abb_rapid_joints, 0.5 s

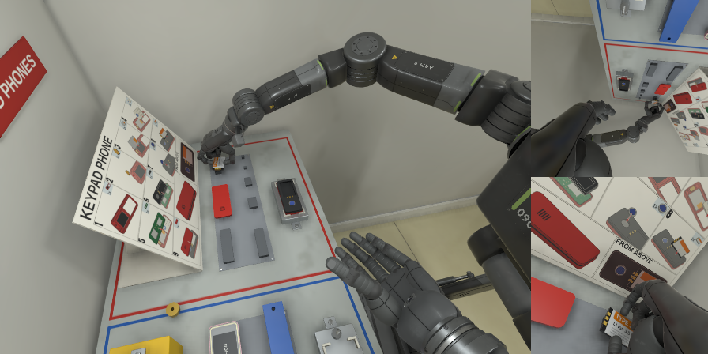R joints 98 46 -116 61 -92 38 -154, 661 -395 879, 0 0 -100, 100 -7 0, 17, tips 17 24 107, 18 69 108, 7 43 65, -10 40 58, -21 40 53. L joints 135 52 -131 131 20 0 -56, 432 31 1125, 69 -70 17, 33 52 79, 96, tips 15 25 116, 21 -117 117, 4 -119 118, -13 -119 114, -27 -113 96. Torso joints 273. Base. Camera 526 195 1470, -1 -67 -74, -100 4 -3
T_ROB_R: MoveAbsJ [97.9,45.7,-115.5,61.1,-92.4,37.8,-153.5], vmax, fine, tool0;
T_ROB_R: g_MoveTo 16.8;
T_ROB_R: Set_thumb [17.3,24.1,106.6];
T_ROB_R: Set_index [17.5,68.6,107.6];
T_ROB_R: Set_middle [6.6,43.3,64.8];
T_ROB_R: Set_ring [-10.0,40.0,57.9];
T_ROB_R: Set_little [-21.1,40.0,52.6];
T_ROB_L: MoveAbsJ [134.9,52.1,-131.1,131.5,20.0,0.2,-56.1], vmax, fine, tool0;
T_ROB_L: g_MoveTo 96.0;
T_ROB_L: Set_thumb [14.9,24.5,116.2];
T_ROB_L: Set_index [21.0,-117.5,117.2];
T_ROB_L: Set_middle [3.7,-118.7,117.9];
T_ROB_L: Set_ring [-12.6,-119.1,114.5];
T_ROB_L: Set_little [-27.4,-112.5,96.3];
Set_torso [273.2];
Set_base [0.0,0.0,0.0];

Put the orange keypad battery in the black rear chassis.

T_ROB_R: MoveAbsJ [109.2,57.6,-121.9,92.1,-108.6,41.7,-134.6], vmax, fine, tool0;
T_ROB_R: g_MoveTo 2.6;
T_ROB_R: Set_thumb [17.9,29.7,104.3];
T_ROB_R: Set_index [18.4,62.4,105.3];
T_ROB_R: Set_middle [6.6,44.3,63.7];
T_ROB_R: Set_ring [-10.6,41.7,56.2];
T_ROB_R: Set_little [-20.9,40.9,51.3];
T_ROB_L: MoveAbsJ [135.2,52.0,-131.2,131.4,20.1,0.4,-56.0], vmax, fine, tool0;
T_ROB_L: Set_thumb [14.3,25.1,115.9];
T_ROB_L: Set_middle [3.8,-119.1,118.2];
T_ROB_L: Set_ring [-12.5,-118.4,114.2];
T_ROB_L: Set_little [-28.2,-115.1,93.4];
Set_torso [272.3];
Set_base [0.1,0.1,0.0];
